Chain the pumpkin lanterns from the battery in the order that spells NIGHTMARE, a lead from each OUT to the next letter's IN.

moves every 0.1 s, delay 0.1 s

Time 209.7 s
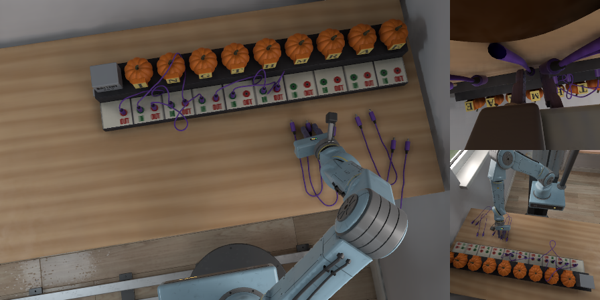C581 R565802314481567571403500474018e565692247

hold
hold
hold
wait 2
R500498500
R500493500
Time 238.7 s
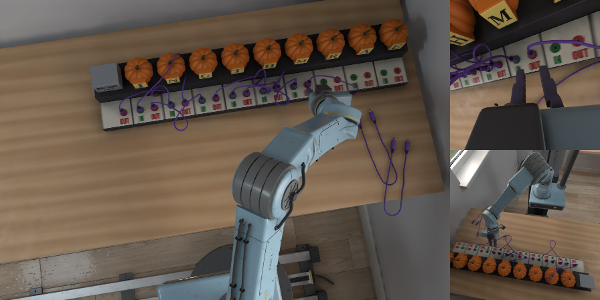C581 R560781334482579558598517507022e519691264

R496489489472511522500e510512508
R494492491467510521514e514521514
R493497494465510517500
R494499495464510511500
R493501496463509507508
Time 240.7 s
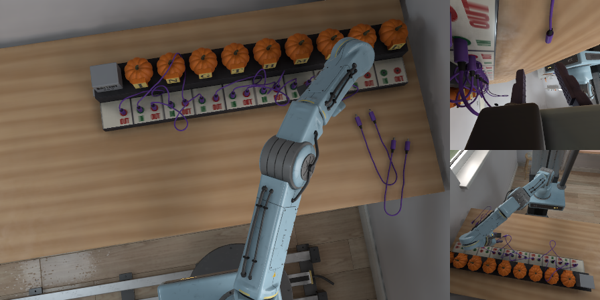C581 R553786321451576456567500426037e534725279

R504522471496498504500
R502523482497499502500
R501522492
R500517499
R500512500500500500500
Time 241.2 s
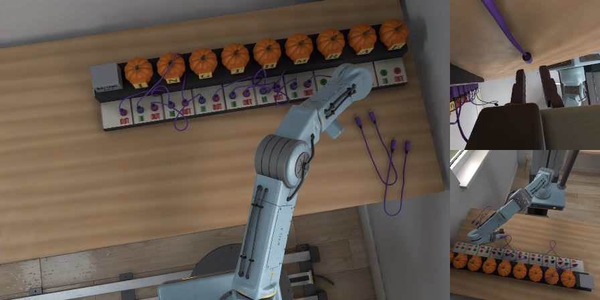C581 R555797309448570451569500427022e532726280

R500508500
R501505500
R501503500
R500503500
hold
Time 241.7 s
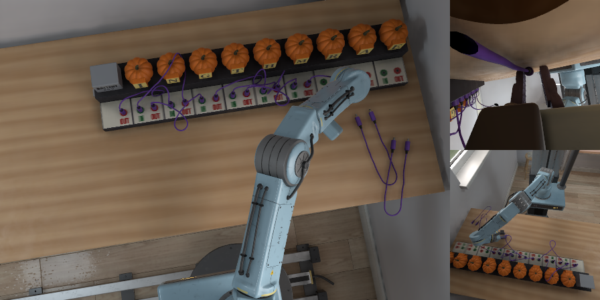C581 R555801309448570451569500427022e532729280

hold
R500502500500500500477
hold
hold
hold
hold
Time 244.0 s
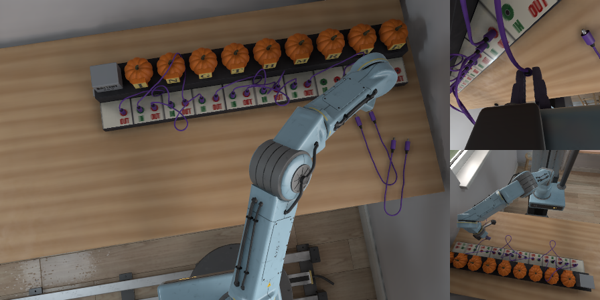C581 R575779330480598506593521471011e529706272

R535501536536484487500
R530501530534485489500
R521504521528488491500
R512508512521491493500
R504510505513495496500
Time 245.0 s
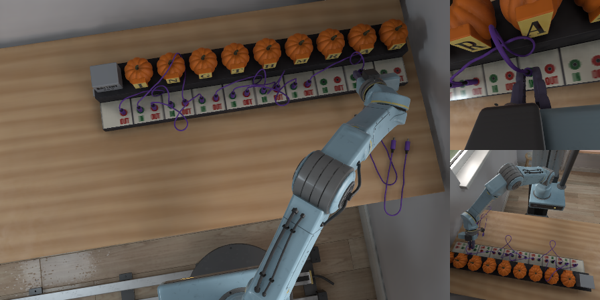C581 R593785348489572568599500516011e548705266

hold
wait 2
R500502501
R500505501
R499508501
R500510501
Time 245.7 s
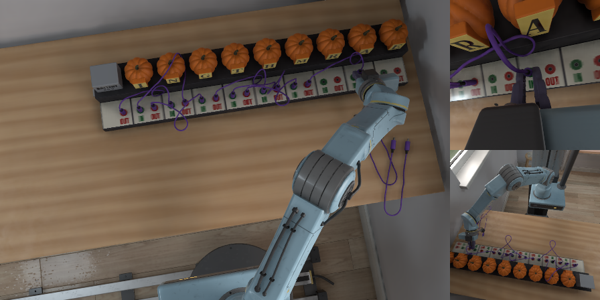C581 R593786349489572568599500516011e548706267

R500511500
R500512500
R500511500
R500511500
R500512500
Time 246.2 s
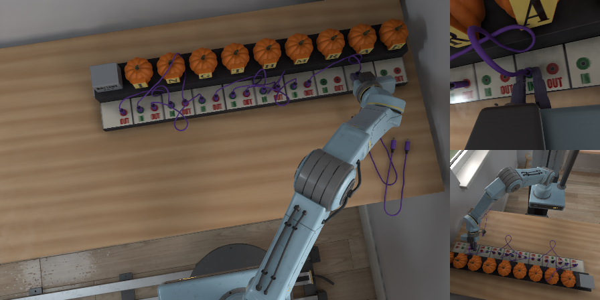C581 R593791349489572569599500516011e550709268

R500511500
R500508500
R500505500
R500503500
R500502500
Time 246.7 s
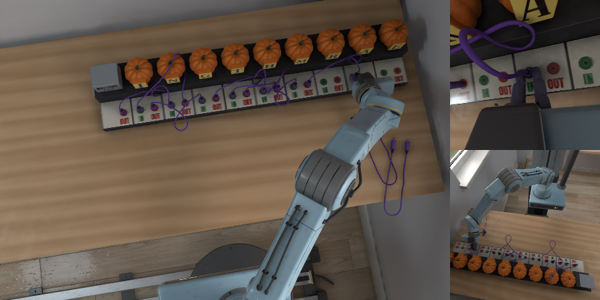C581 R593793349489571569599500516011e550709268

hold
hold
R500501500500500500515
R499500500500500500510
hold
R498499500
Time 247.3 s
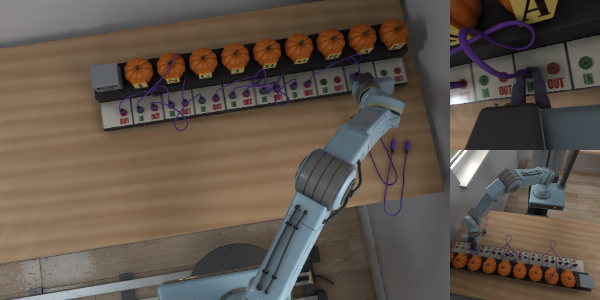C581 R593793349489572569599500516011e550709268

R498497498
R499494495
R501488490
R502482486500501500500
R503479484500503502500
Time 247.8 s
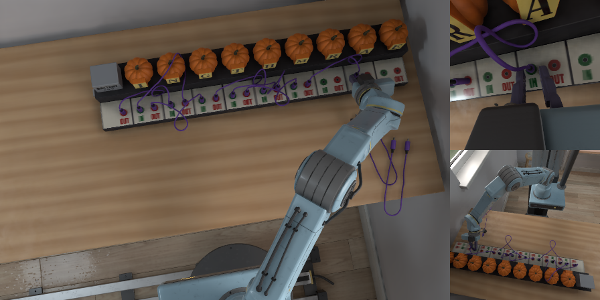C581 R593790347489572569599500516021e549706266

R503479483500505504500
R503480481500511507500
R503481480501517510500
R505487482502525515500e489483491
R508493482503532520500
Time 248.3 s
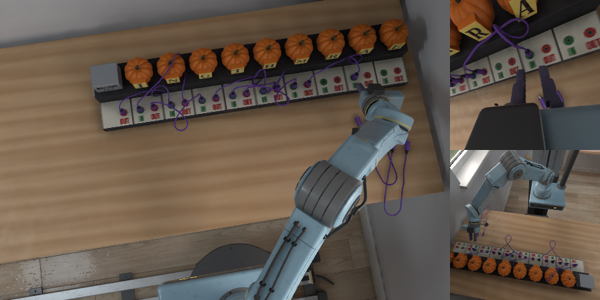C581 R594779337494570571600510499021e547694260

R509497481506537524500
R511497479508540527500
R513498477510540529500
R514498476512540531500
R516498474513538532500
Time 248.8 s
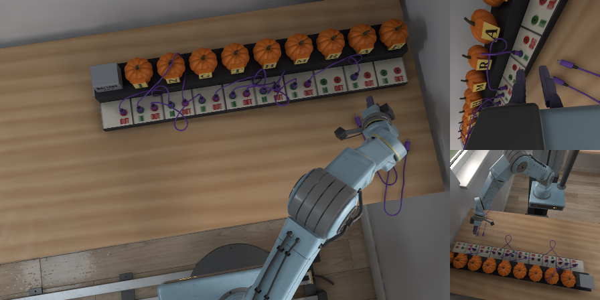C581 R600776326514563577563554444021e543687255

R516497474514537533500
R516497474515535534500
R517497474515533536500
R519497473514531539500e528489473
R519498472513529540500e531489468
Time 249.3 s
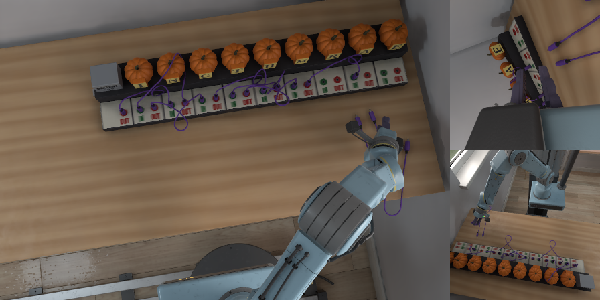C581 R608775312530556577476583449021e548682248

R517498473511526538500e529492469
R515500477509522535500
R515504478508520534500
R515511478506520534500
R512517481504518533500
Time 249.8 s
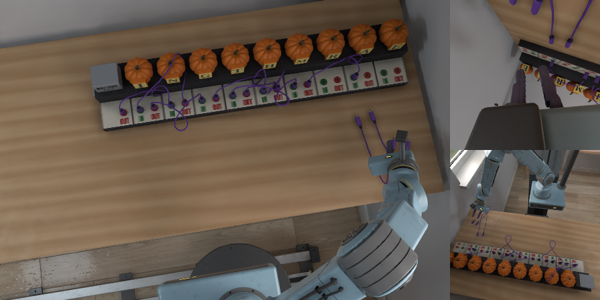C581 R618775298525561575412547492021e564679233

R509522484503514528500
R508525487502511522500
R505526493501508514500
R502523497500504508500
R501515499e510510501
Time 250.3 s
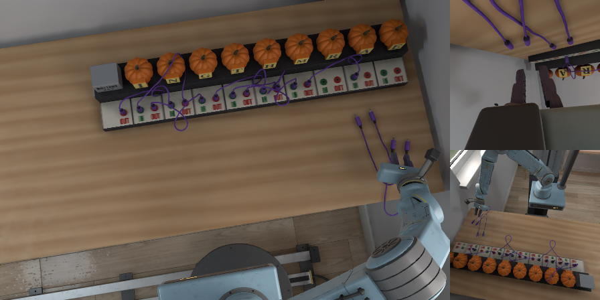C581 R623787290515566573402503517021e576685228

R500508499500501501500
R500503500
hold
hold
hold
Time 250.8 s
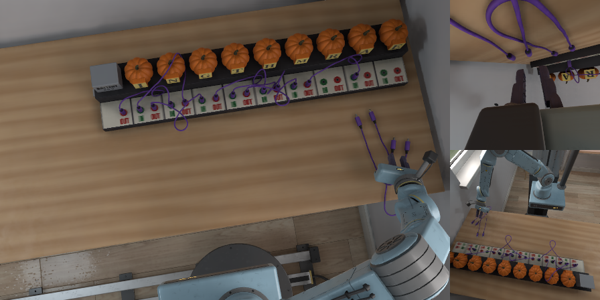C581 R623791290514567573402500519021e579688229

R501502506500502500500
R503503512499505500500
R504507519499508500500
R504509522500510500500
R503512518500508500500
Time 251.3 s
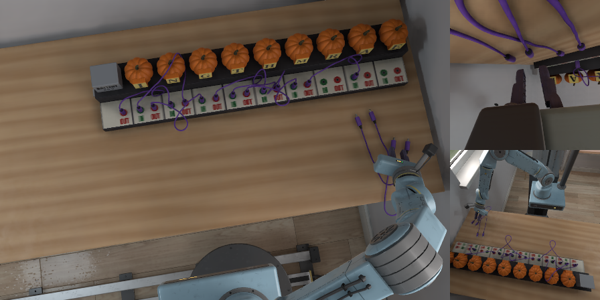C581 R624793296520567571404500527021e578690233

R502514511499505500500
R502513505
R500511501
R500508499
R500505500
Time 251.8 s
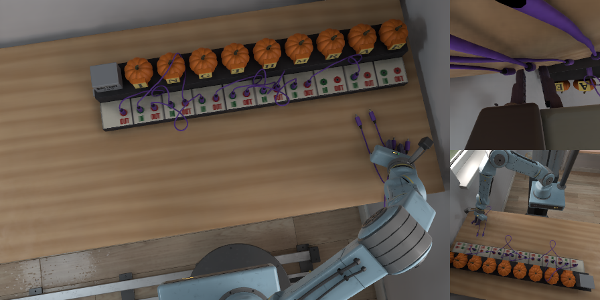C581 R625800300525568569406500533021e576696240

R500504500
R500504500
hold
hold
R500502500500500500478
hold
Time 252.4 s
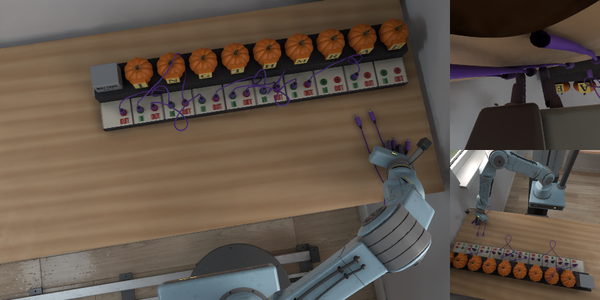C581 R625801300525568569406500533021e577697241

hold
hold
hold
hold
hold
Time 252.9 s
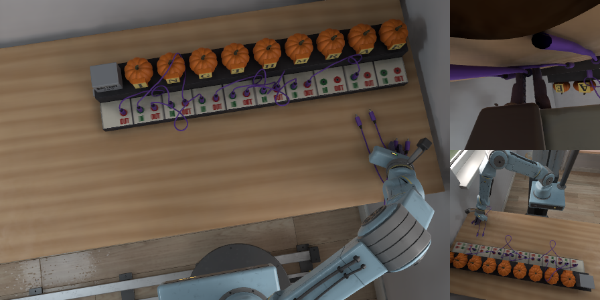C581 R625801300525567570406500533011e577697241

hold
R500499500
R500494500
R500484500
R500476500
R500472501501502502500e496481484
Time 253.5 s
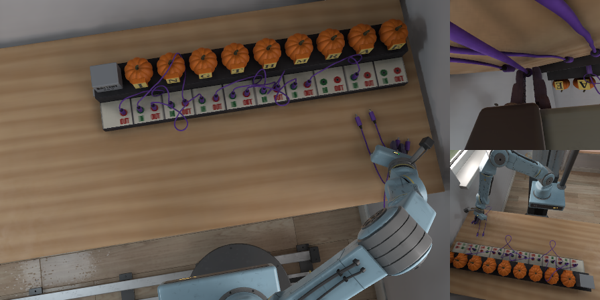C581 R625797300525568569406500533011e576695240

R500471501503505506500
R499471504506510511500
R497473510509515517500
R494480518512521525500
R492489523514524531500
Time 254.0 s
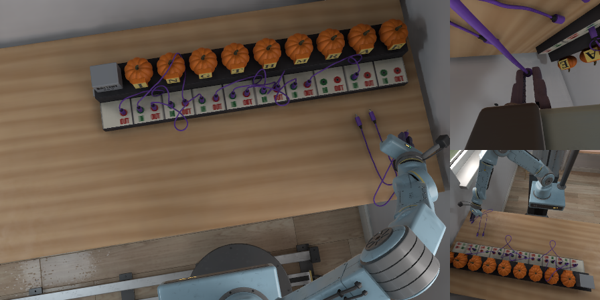C581 R624782303524565572416477549011e574686232

R489496530515526535500e513510496
R488500533514526538500
R487501533512524540500
R487501531509521538500
R488501528506519535500
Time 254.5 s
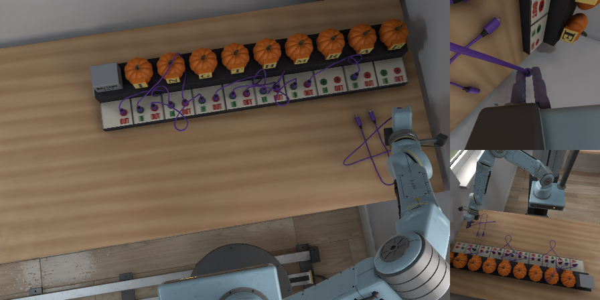C581 R617781320516561578480425563011e582691228

R489501526503517531500
R490499524502516529500
R489498527500519533500e527541494
R486498532498522539500e515537509
R483499534495525542500
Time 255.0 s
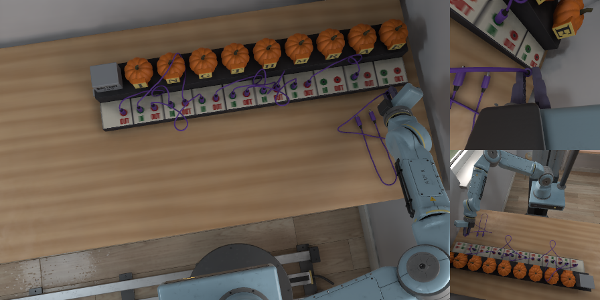C581 R611781334504565576549432555011e598710222

R483499533492526541500
R485498528491524536500
R488498521492523530500
R493501512493518521500
R496504507495513515500
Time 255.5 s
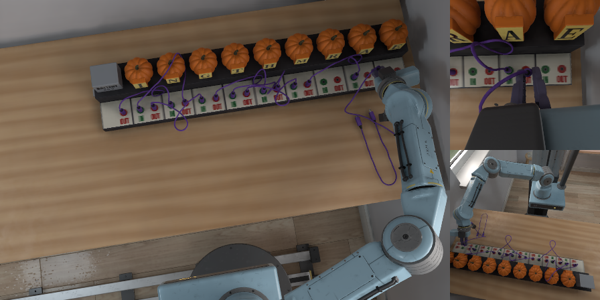C581 R604780349491573568596488525011e594719236

R499509503497507509500
R500510500499503503500
R500509500
R499507500
R500504500500500500500
